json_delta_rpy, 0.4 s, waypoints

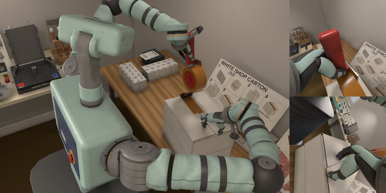R 465 -95 226, 22 14 -97, -45 89 3, 50, tips 11 10 104, 17 71 105, 3 72 105. L 506 140 415, 48 -28 -83, -14 -96 25, 16, tips 15 -24 105, 17 -52 105, 3 -51 104. Base. Camera -132 -599 997, 38 67 -64, 87 -49 0

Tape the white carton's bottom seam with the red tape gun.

{"right": {"position": {"x": 1.1, "y": -0.8, "z": -4.4}, "rotation": {"roll": 0.0, "pitch": 0.2, "yaw": 0.1}, "grip": 0.64, "thumb": {"thumb_x": 1.5, "thumb_y": -1.9, "thumb_z": 0.3}, "index": {"index_x": 0.5, "index_y": -0.1, "index_z": 0.3}, "middle": {"middle_x": 0.0, "middle_y": 0.2, "middle_z": 0.0}}, "left": {"position": {"x": 2.3, "y": 8.2, "z": 3.9}, "rotation": {"roll": -2.1, "pitch": 0.3, "yaw": 0.0}, "grip": 0.01, "thumb": {"thumb_x": 3.5, "thumb_y": -34.1, "thumb_z": -17.1}, "index": {"index_x": -0.9, "index_y": 19.8, "index_z": -8.9}, "middle": {"middle_x": 0.6, "middle_y": 11.6, "middle_z": -5.4}}, "base": {"forward": 0.0, "left": -0.1, "turn_left": 0.0}}
